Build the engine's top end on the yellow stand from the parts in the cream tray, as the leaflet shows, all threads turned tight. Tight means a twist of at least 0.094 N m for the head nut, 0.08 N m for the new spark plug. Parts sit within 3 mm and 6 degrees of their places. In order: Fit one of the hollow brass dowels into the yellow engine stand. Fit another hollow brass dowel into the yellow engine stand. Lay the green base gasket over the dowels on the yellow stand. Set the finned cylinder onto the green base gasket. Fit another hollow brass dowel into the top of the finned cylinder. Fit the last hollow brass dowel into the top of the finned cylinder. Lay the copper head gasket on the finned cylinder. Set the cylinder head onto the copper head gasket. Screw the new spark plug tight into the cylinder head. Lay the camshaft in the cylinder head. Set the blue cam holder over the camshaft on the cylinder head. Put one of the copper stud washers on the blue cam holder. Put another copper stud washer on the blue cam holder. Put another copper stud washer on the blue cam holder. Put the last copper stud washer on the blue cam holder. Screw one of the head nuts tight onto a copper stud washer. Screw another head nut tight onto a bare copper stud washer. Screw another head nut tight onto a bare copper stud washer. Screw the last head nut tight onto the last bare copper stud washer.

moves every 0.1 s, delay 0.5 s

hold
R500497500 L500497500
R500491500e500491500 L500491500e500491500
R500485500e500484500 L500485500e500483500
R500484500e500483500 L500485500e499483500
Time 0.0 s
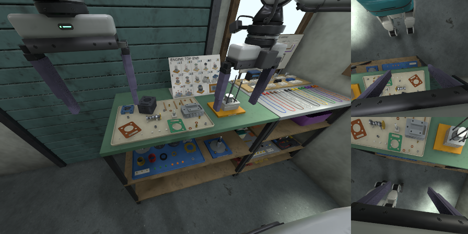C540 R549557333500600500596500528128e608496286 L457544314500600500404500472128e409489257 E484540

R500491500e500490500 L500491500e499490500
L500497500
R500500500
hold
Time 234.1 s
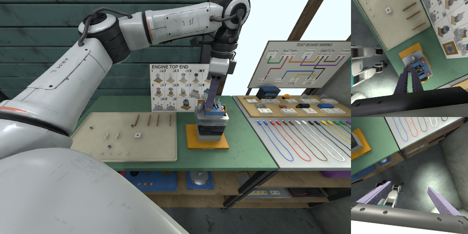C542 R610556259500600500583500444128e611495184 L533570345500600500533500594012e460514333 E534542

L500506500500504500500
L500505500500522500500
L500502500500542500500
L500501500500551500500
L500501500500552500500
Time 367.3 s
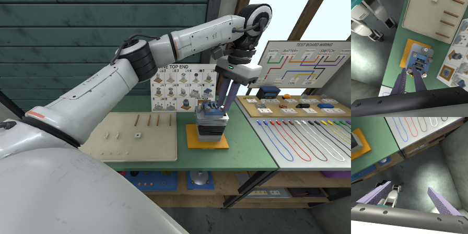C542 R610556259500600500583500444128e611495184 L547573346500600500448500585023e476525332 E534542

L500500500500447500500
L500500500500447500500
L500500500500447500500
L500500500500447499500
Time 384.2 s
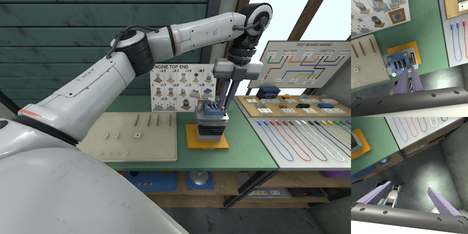C542 R610556259500600500583500444128e611495184 L547573345500600500599500488012e475521331 E534542

L500499500500552500500
L500499500500552500500
L500499500500553500500
L500499500500553500500
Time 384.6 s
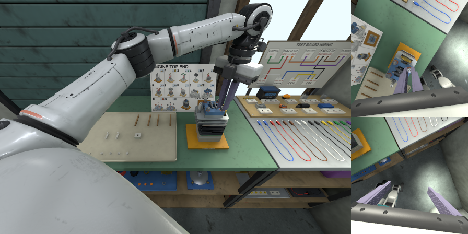C542 R610556259500600500583500444128e611495184 L547573345500600500561500421012e475522331 E534542

L500499500500552500500
L500499500500552500500
L500499500500553500500
L500499500500549500500
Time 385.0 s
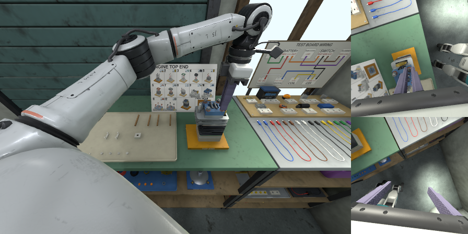C542 R610556259500600500583500444128e611495184 L547573345500600500476500403012e475523331 E534542

L500499500500531500500
hold
hold
L500499500500501500500
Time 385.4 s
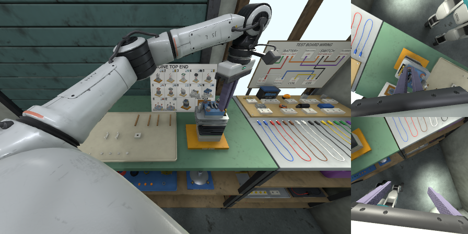C542 R610556259500600500583500444128e611495184 L547573345500600500419500441012e475524332 E534542

hold
hold
L500499500500500500510
L500499500500500500508
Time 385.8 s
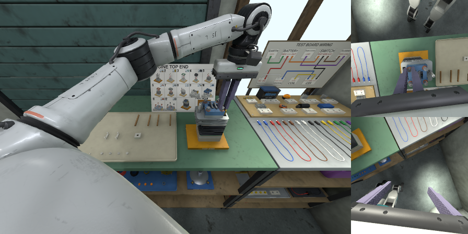C542 R610556259500600500583500444128e611495184 L547573346500600500400500493014e476524332 E534542

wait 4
L500501500
hold
hold
hold
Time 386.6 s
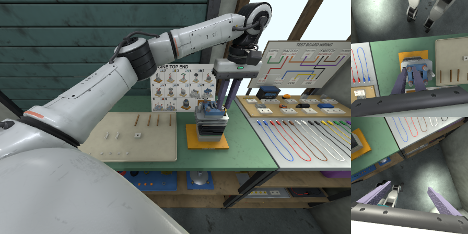C542 R610556259500600500583500444128e611495184 L547572346500600500400500494022e476524331 E534542

hold
hold
L500501500
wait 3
L500489499
L498479498500500500539e500482496
L492476493e491475497
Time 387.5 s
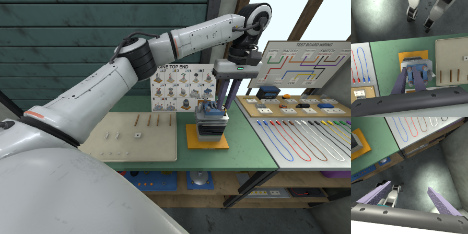C542 R610556259500600500583500444128e611495184 L547573346500600500400500494022e476524332 E534542

L483478486e481479501
L473481477e469479503
L466485471e463482504
L464487469e462484502
L465488470e465484499
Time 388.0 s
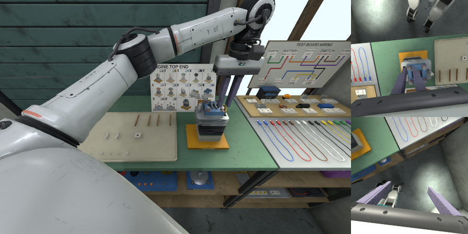C542 R610556259500600500583500444128e611495184 L547568345500600500400500494022e476521331 E534542

L472490476e474488498
L480493483
L490497491
L497499497
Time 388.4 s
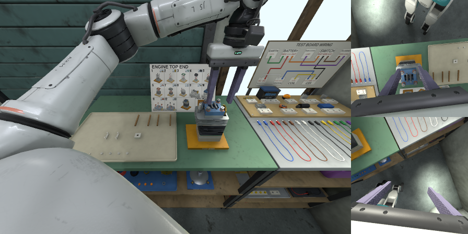C542 R610556259500600500583500444128e611495184 L536560336500600500400500494061e463512332 E534542

hold
hold
hold
hold
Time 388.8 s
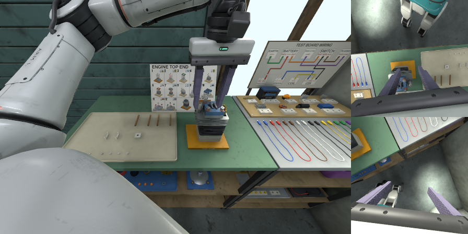C542 R610556259500600500583500444128e611495184 L524556326501600500400501494061e451507331 E534542

hold
hold
hold
hold
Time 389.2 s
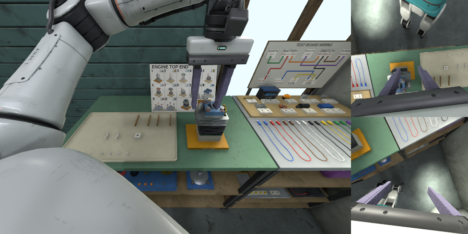C542 R610556259500600500583500444128e611495184 L523555325500600500400500494061e451507331 E534542

hold
hold
hold
hold
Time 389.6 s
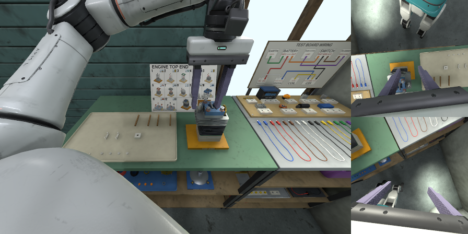C542 R610556259500600500583500444128e611495184 L523555325500600500400500494061e451507331 E534542

hold
hold
hold
hold
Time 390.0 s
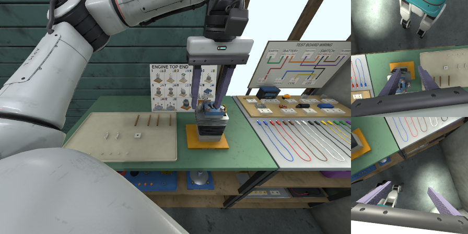C542 R610556259500600500583500444128e611495184 L523555325500600500400500494061e451507331 E534542

done
